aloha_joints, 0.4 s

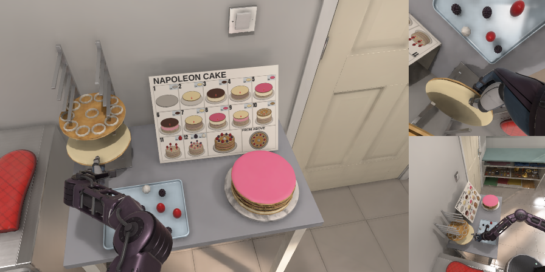R joints 92 14 -113 75 46 -44 -103, 694 6 938, 97 22 -7, -7 -1 -100, 5, tips 12 30 104, 20 48 105, 5 48 105, -8 34 50, -18 33 46. Torso joints 629. Base. Camera 140 -344 1721, 65 4 -76, 5 -100 -1
[1.609, 0.252, -1.971, 1.318, 0.806, -0.767, -1.793, 0.06, 0.012, 0.030, 0.104, 0.020, 0.048, 0.105, 0.005, 0.048, 0.105, -0.008, 0.034, 0.050, -0.018, 0.033, 0.046, 0.629, 0.000, 0.000, 0.000]

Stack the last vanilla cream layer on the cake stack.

[1.634, 0.443, -1.940, 1.801, 0.441, -1.022, -1.487, 0.00, 0.013, 0.040, 0.101, 0.019, 0.042, 0.103, 0.005, 0.043, 0.103, -0.008, 0.034, 0.048, -0.018, 0.033, 0.044, 0.629, 0.000, 0.000, 0.000]
